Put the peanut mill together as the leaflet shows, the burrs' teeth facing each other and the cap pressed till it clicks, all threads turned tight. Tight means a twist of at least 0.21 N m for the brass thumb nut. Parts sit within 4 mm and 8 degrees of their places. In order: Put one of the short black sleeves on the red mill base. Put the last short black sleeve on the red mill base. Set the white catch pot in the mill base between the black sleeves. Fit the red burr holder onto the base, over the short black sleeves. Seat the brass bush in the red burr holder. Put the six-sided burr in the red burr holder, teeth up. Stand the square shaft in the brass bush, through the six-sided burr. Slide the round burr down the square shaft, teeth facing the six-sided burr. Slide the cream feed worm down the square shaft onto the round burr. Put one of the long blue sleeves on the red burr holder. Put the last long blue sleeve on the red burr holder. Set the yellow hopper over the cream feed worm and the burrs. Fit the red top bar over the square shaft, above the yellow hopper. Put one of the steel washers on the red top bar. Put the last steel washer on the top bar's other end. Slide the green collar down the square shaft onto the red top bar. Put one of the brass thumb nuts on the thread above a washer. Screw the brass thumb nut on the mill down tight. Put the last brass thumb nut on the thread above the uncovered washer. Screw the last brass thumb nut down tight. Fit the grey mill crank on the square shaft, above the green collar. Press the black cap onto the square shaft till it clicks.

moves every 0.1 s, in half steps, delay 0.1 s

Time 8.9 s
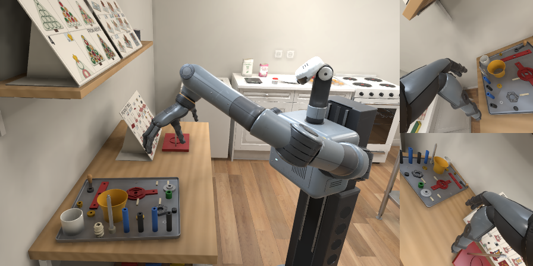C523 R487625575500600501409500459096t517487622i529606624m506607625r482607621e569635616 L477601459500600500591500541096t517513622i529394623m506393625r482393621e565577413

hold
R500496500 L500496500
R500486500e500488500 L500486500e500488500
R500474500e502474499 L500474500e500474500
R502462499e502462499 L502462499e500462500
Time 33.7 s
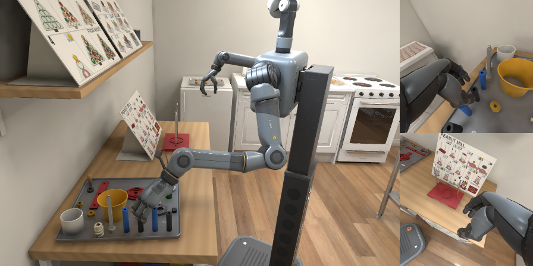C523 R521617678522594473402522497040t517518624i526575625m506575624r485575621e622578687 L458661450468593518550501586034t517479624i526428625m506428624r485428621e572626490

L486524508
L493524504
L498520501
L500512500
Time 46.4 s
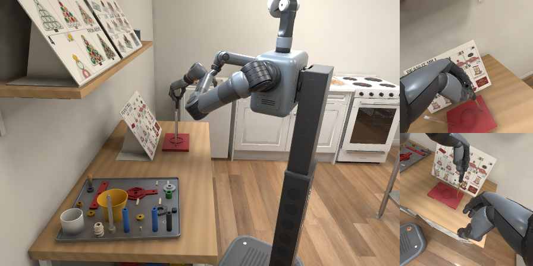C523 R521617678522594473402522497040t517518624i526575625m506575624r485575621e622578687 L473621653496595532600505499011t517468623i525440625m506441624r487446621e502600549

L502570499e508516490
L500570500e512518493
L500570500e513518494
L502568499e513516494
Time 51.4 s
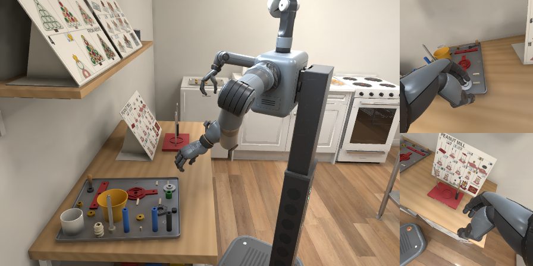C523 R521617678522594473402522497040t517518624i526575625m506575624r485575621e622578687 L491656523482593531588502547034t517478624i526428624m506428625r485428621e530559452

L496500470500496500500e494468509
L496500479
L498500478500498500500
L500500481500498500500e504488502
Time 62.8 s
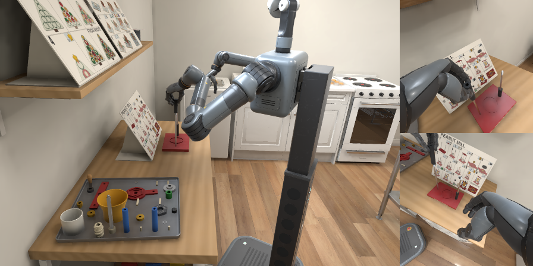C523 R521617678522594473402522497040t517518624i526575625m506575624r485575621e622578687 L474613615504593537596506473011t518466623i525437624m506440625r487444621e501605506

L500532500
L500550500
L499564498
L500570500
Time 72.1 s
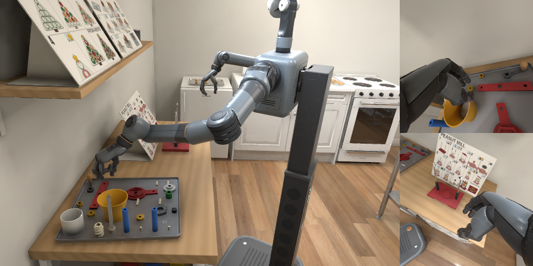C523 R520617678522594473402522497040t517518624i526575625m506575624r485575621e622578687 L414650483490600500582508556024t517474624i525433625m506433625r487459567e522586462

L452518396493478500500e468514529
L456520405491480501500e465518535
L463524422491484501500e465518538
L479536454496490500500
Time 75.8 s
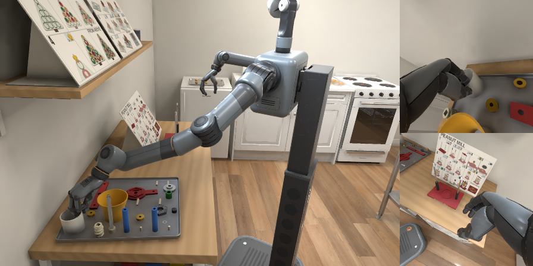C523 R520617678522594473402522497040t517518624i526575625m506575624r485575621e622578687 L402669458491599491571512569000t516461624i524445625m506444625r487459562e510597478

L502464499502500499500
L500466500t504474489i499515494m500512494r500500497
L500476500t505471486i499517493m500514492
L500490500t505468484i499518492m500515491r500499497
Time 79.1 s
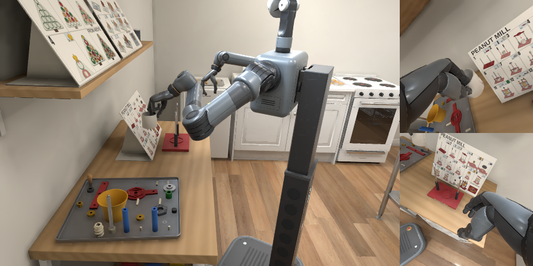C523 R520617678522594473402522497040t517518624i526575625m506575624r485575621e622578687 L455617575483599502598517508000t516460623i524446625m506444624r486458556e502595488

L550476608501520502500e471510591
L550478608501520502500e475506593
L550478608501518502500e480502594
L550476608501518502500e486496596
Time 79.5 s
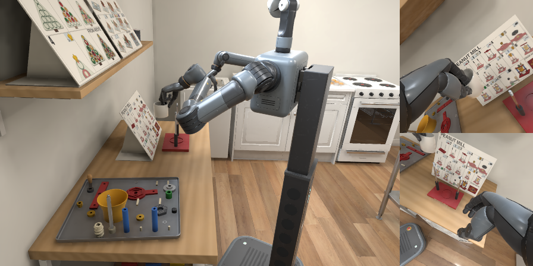C523 R520617678522594473402522497040t517518624i526575625m506575624r485575621e622578687 L466613599482598504598518493000t516460623i524446625m506444624r486458556e495597508

L550482608501520502500e492492594
L549492606501520502500e498492588
L541524590503516501500e508500566
L529568562503512501500e515516533
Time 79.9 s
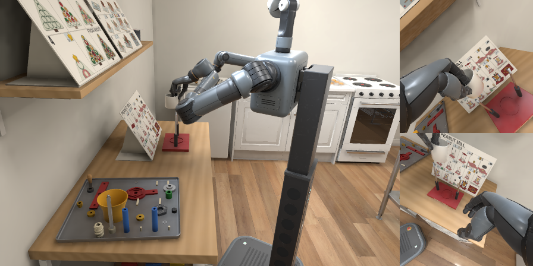C523 R520617678522594473402522497040t517518624i526575625m506575624r485575621e622578687 L477609623481598507596520479000t516460623i524446625m506444624r486458556e494596529

L515602533e519528505
L504616510e522534486
L499624498502502499500e522536479
L500624496e522534482
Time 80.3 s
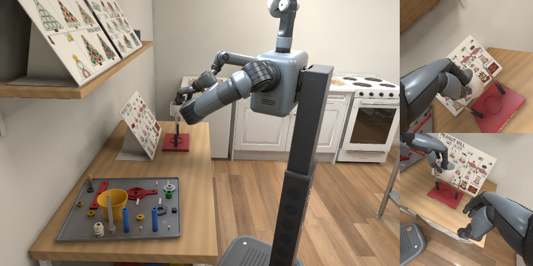C523 R521617678522594473402522497040t517518624i526575625m506575624r485575621e622578687 L482628633481598508595520474000t516460623i524446625m506444624r486458556e497601533

L500616496t507469485m500516491e522530486
L500606496e521526492
L500586496e518520496
L500562496e513516499
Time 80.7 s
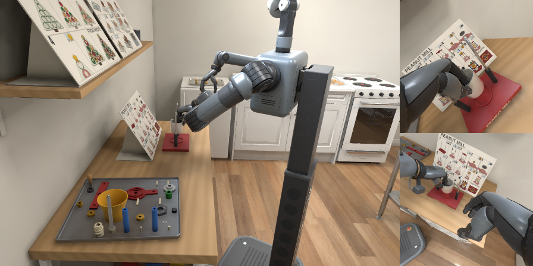C523 R520617678522594473402522497040t517518624i526575625m506575624r485575621e622578687 L482654633482598508594520474000t517461624i524446625m506445624r486458556e502607531

L500538496e509510499
hold
hold
hold
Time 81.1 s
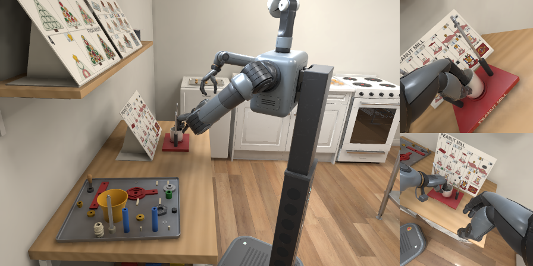C523 R520617678522594473402522497040t517518624i526575625m506575624r485575621e622578687 L481663632482598509594520474000t517461624i524446625m506445624r486458556e504609531

L500502500
L501508502501500502500
L501508502
L500506500
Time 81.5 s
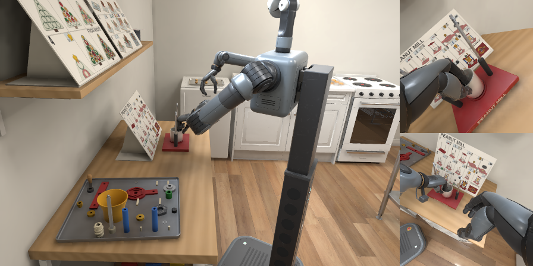C523 R520617678522594473402522497040t517518624i526575625m506575624r485575621e622578687 L482664632481598509594520474000t517461624i524446625m506445624r486458556e505610531

L500504500
L500504500
L499504498
L501504497
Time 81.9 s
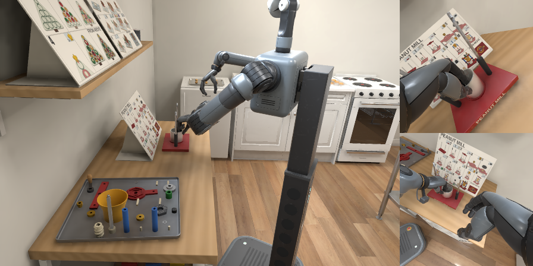C523 R520617678522594473402522497040t517518624i526575625m506575624r485575621e622578687 L481665633481598509594520474000t517461624i524446625m506445624r486458556e505610532

hold
L500502500
hold
L500498500
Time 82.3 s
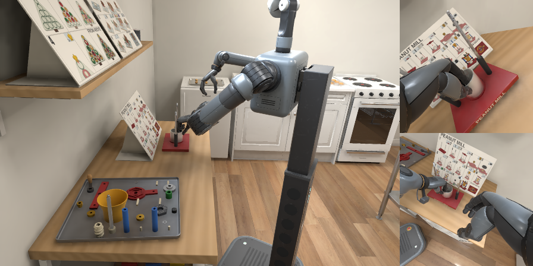C523 R521617678522594473402522497040t517518624i526575625m506575624r485575621e622578687 L481666632481598509594521474000t517461624i524446625m506445624r486458556e505610532

hold
hold
hold
hold
hold
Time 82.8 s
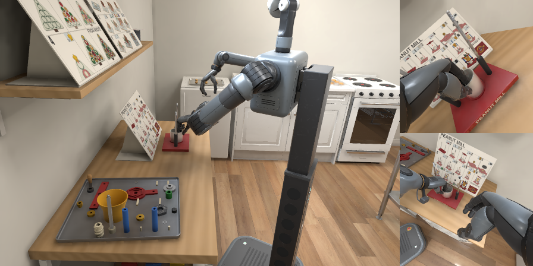C523 R520617678522594473402522497040t517518624i526575625m506575624r485575621e622578687 L481666633481598509594520474000t517461624i524446625m506445624r486458556e505610532

L500500500t504476490i499514494m500512494
Lt501492497i500505498m500504498
Lt500501500i500499500m500499500
Lt500501500i500499500m500499500
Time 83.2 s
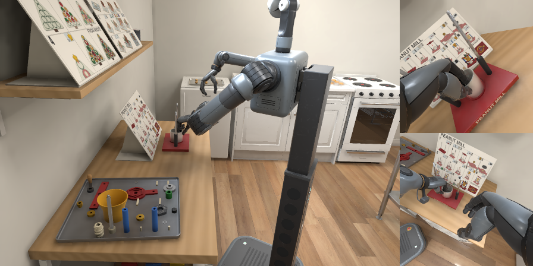C523 R521617678522594473402522497040t517518624i526575625m506575624r485575621e622578687 L481665633481598509594520474000t517461624i524445625m506444625r486458556e505610532

Lt500502500i500498500m500498500
Lt500502500i500498500m500498500
Lt500505500i501493500m500495500r500501502
Lt500508500i501492500m500492500r500501505
Lt500506500m500495500r500501505
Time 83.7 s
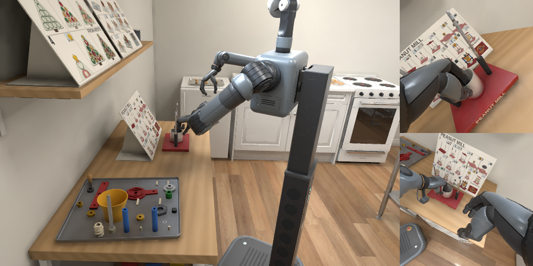C523 R521617678522594473402522497040t517518624i526575625m506575624r485575621e622578687 L481666633481598509594521474009t517466624i525440625m506440625r487458557e505610532

Li500497500r500501505
Li500500499r500501505
Lr500501505
L500498500
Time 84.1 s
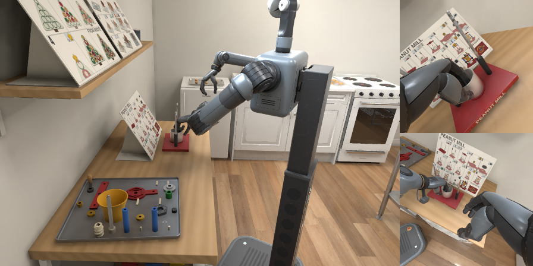C523 R521617678522594473402522497040t517518624i526575625m506575624r485575621e622578687 L481666633481598509594521474018t517470624i525436625m506436625r487460564e505610532

L499490498
L499478498r500500501
L500466500
L503462501
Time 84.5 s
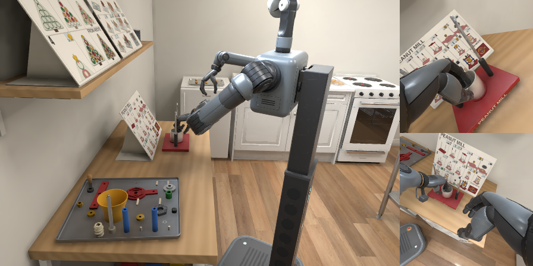C523 R520617678522594473402522497040t517518624i526575625m506575624r485575621e622578687 L481662632481598509594521474018t517471624i525436624m506436625r487460566e505610531

L502476499
hold
L500500500
hold
L500496500t500503500i500497500m500498500
L500474500t500508500i501492500m500492500
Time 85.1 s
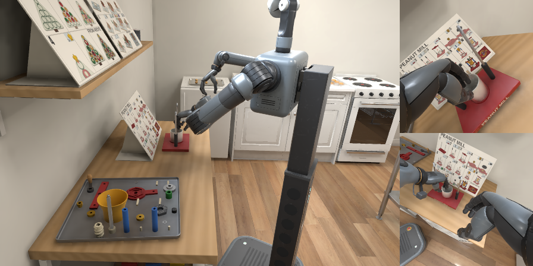C523 R520617678522594473402522497040t517518624i526575625m506575624r485575621e622578687 L481658632481598509594521474018t517471624i525436624m506436625r487460567e504609531

L500446500t500513500i501487500m500487500e486486499
L500414500t500514500i501486500m500485500e479476501
L500390500m500490500e477472505
L500380496500498500500e477470509
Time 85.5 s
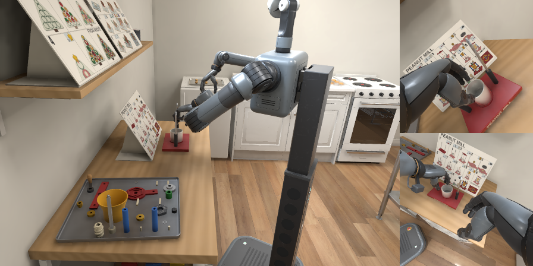C523 R521617678522594473402522497040t517518624i526575625m506575624r485575621e622578687 L481647632481598509594521474041t517482624i526424624m506424625r487460567e501606531

L497384488500496500500e479472508
L485410457501484497500e485482488
L473446422500472496500
L466490399500466496500
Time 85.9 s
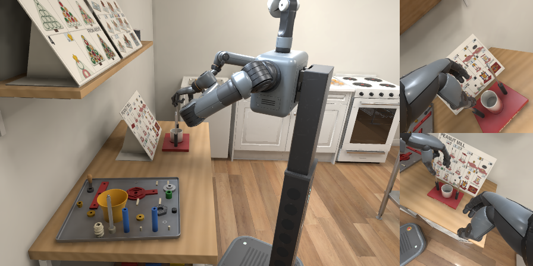C523 R521617678522594473402522497040t517518624i526575625m506575624r485575621e622578687 L480623628481598509596520479051t516487624i527420624m506419625r487460567e497601530

L463524391500462496500
L464538388501462494500e515518425
L464542388501462494500e518514423
L463540391500462496500e523512427
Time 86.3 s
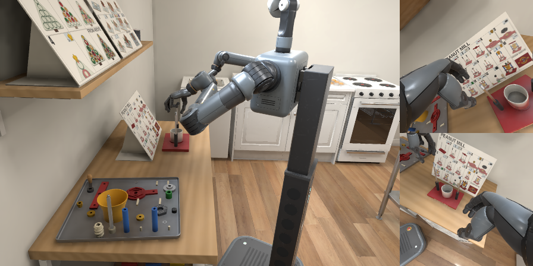C523 R520617678522594473402522497040t517518624i526575625m506575624r485575621e622578687 L473625605484598506599516506051t516487624i527420624m506419625r487460567e499604516

L463540391500462496500e527510429
L465540390501462494500e529506433
L464540388501460494500e530504434
L462540389500462496500e532500441
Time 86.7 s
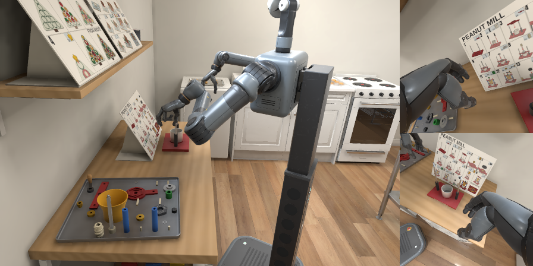C523 R521617678522594473402522497040t517518624i526575625m506575624r485575621e622578687 L465634581487599503593512534051t516487624i527420624m506419625r487460567e505606499

L463540391500462496500e532498445
L465538393500462496500e530496449
L465538393500462496500e528494454
L465536393501462494500e529494459
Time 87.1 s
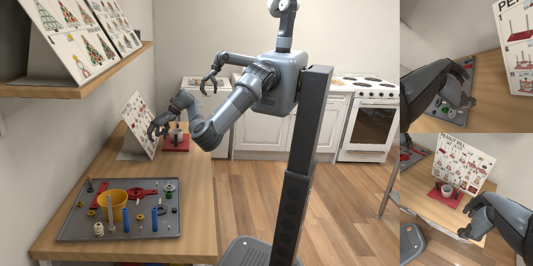C523 R521617678522594473402522497040t517518624i526575625m506575624r485575621e622578687 L457643556490600500580508560051t516487624i527420624m506419625r487460567e512606486

L465538390501464494500e526494463
L463538391500464496500e522494470
L462538389500462496500e519494477
L465536393501462494500e515496482
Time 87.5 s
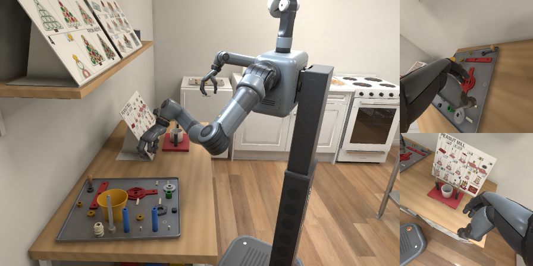C523 R521617678522594473402522497040t517518624i526575625m506575624r485575621e622578687 L449651532495600499560504580051t516487624i527420624m506419625r487460567e518604478

L467538396501464494500e510498489
L473548414501470497500e505502497
L479556435499478498500
L489554467
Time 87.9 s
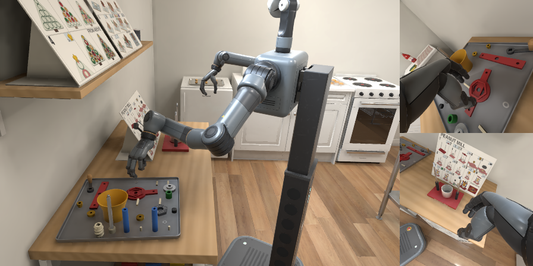C523 R520617678522594473402522497040t517518624i526575625m506575624r485575621e622578687 L441661510499600500536501593051t516487624i527420624m506419625r487460567e520604475

L496546490500496500500
L500528500
hold
hold
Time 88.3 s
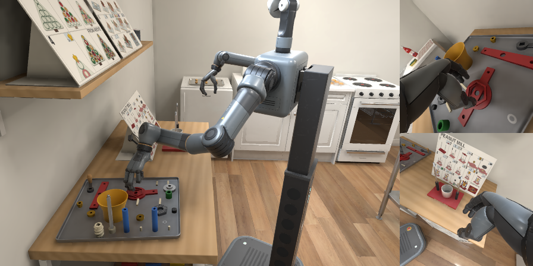C523 R520617678522594473402522497040t517518624i526575625m506575624r485575621e622578687 L440670505500600499531501595051t516487624i527420624m506419625r487460567e521606478

hold
hold
L501504502
L499510503498502501500
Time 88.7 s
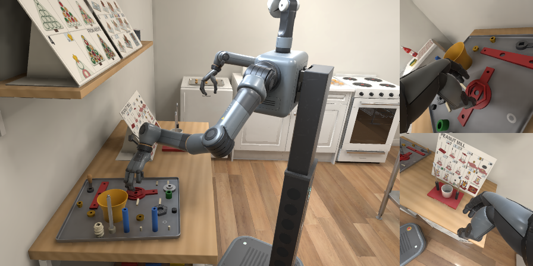C523 R521617678522594473402522497040t517518624i526575625m506575624r485575621e622578687 L440671505500600499531501595051t516487624i527420624m506419625r487460567e521606478

L499512503
L500510500
L500510500
L500510500
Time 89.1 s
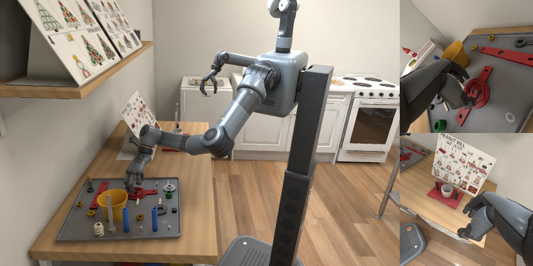C523 R520617678522594473402522497040t517518624i526575625m506575624r485575621e622578687 L440673506500600499532502595051t516487624i527420624m506419625r487460567e521607478

L500510500
L500512500
L501512502
L501512502
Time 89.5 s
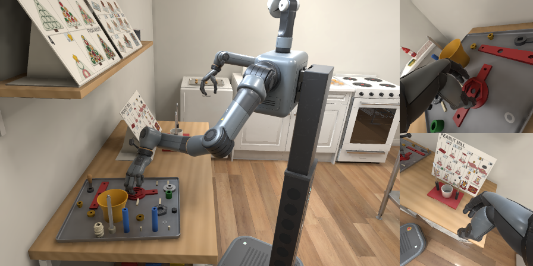C523 R520617678522594473402522497040t517518624i526575625m506575624r485575621e622578687 L440676506500600498532502595051t516487624i527420624m506419625r487460567e521608479

L500510500
L500510500
L500510500
L500508500
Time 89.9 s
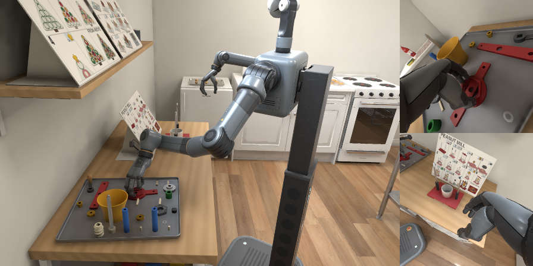C523 R521617678522594473402522497040t517518624i526575625m506575624r485575621e622578687 L440678506500600498532502595051t516487624i527420624m506419625r487460567e521609480

L500510500
L500512500
hold
Lt501500500
hold
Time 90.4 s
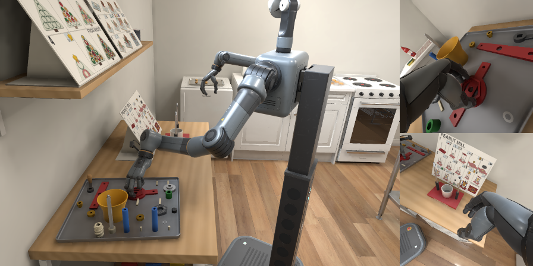C523 R521617678522594473402522497040t517518624i526575625m506575624r485575621e622578687 L440678506499600498532502595052t516488624i527419624m506419624r487460567e521609481

Lt501499500
L500512500i500505501m500504501
L500514500t500499500
Lm500505501
L501516502t500499500i499506499m500505500
L501518502t500499500i499507499m500505500
Lt500499500m500505500
hold
Li500499500
Lt500499500m500505500
hold
Lm500500501
Lt501491500i500503500m500503500r500500499
Lr500500498
hold
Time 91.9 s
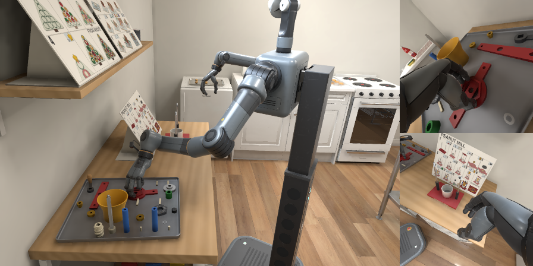C523 R521617678522594473402522497040t517518624i526575625m506575624r485575621e622578687 L440678506499600497532503595050t516489624i526424625m506421624r487460566e521609481

L501520502r500500498
hold
L501518502
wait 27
L498506501
L499508503
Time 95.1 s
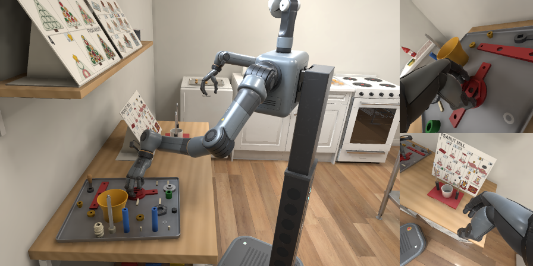C523 R521617678522594473402522497040t517518624i526575625m506575624r485575621e622578687 L440678506499600497532503595049t517488624i526424625m506421624r487460564e521609481

L499504503
L501494502503502498500t501493499i500504499m500504499r500499499
L500486500
L500480500t500494499i500504499m500504499r500499498
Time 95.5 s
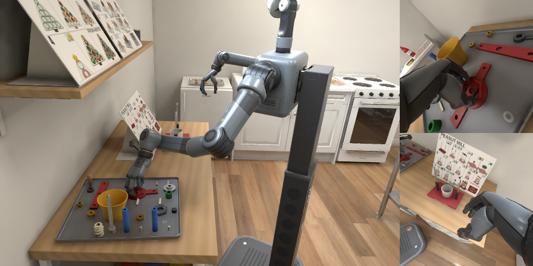C523 R521617678522594473402522497040t517518624i526575625m506575624r485575621e622578687 L440677506500600499533501594041t517483623i526427624m506424624r487459564e521609480

L500480500t500492499i499506499m500506499
L500484500t499501501i500500501m500500501r500501504
L500492500t500498501i500502501m500503501
Lt500499501i500502501m500503501
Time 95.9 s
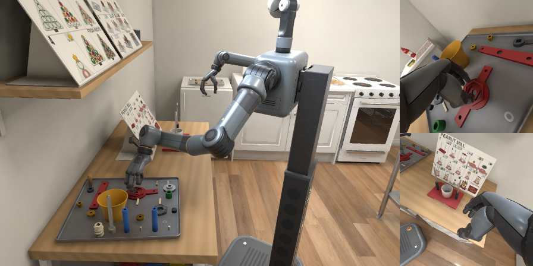C523 R521617678522594473402522497040t517518624i526575625m506575624r485575621e622578687 L440673506500600499533501594032t517478623i526430624m506428624r487460564e521608479

L500500500t500496500i500504500
R500500500 Lt500495500i500505500m500505500
Lt500495500i500505500m500505500
Li500505500m500505500
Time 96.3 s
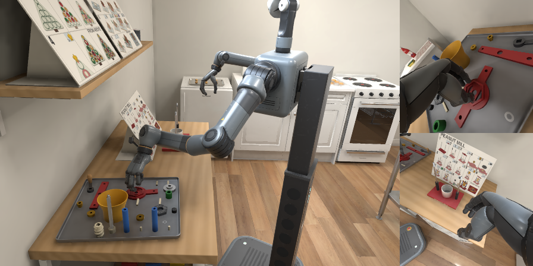C523 R520617678522594473402522497040t517518624i526575625m506575624r485575621e622578687 L440673506500600499533501594024t517474624i525434625m506432624r487460567e521608479

Lt500496500i500505500m500505500
Lt500496500i500505500m500505500
Lt500496500i500505500m500505500
Lt500496500i500505500m500505500
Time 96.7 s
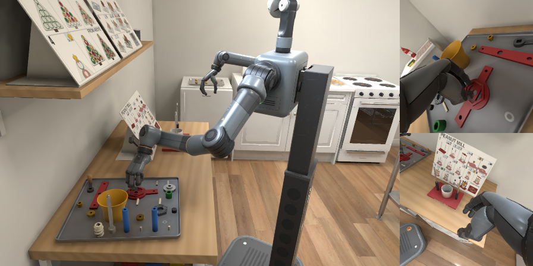C523 R520617678522594473402522497040t517518624i526575625m506575624r485575621e622578687 L440673506500600499533501594013t517469624i525440625m506439625r487460567e521608479

Lt500496500i499505500m500505500
Lt500496500i499505500m500505500
Lt500495500i500505500m500505500
Lt500501500i500495500m500496500
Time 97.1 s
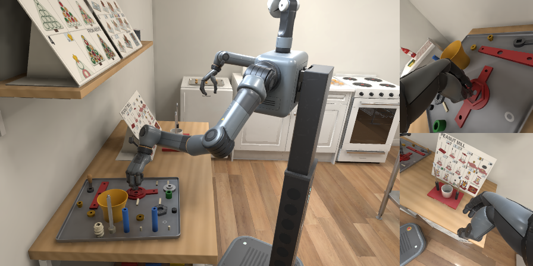C523 R520617678522594473402522497040t517518624i526575625m506575624r485575621e622578687 L440673506500600499533501594003t517465624i524446625m506445625r487460567e521608479

L499494498t500508500i501486501m500489500
L501490497501498497500t500515500i502482500m500483500
Lt500518500i502483500m500482500
L500498500500500500500t500517500i502484499m500483500
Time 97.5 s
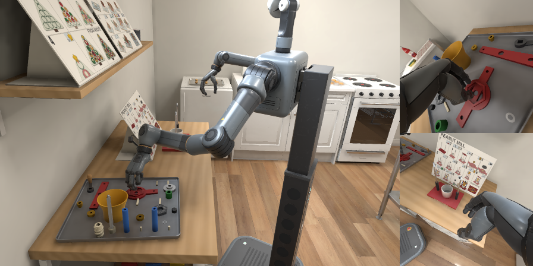C523 R520617678522594473402522497040t517518624i526575625m506575624r485575621e622578687 L440672506501600499532500595024t517473624i525433625m506433625r487460567e521608479

hold
hold
Li500497500
hold
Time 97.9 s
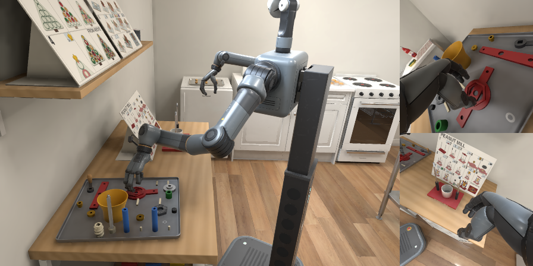C523 R520617678522594473402522497040t517518624i526575625m506575624r485575621e622578687 L440672506501600499532500595051t517487624i527420625m506419625r487460567e521608479

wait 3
L501504502
L500508504
L500510504
L502512503498502501500
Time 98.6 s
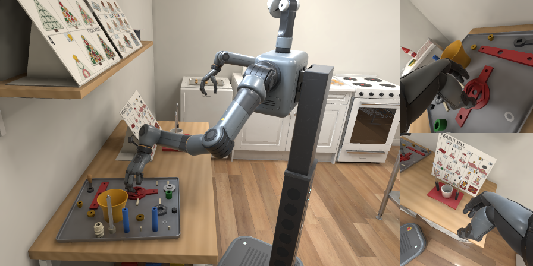C523 R521617678522594473402522497040t517518624i526575625m506575624r485575621e622578687 L440673506501600499532500595052t517487624i527419625m506419625r487460567e521608479

L501512502
L501510502
L501510502
L500512500
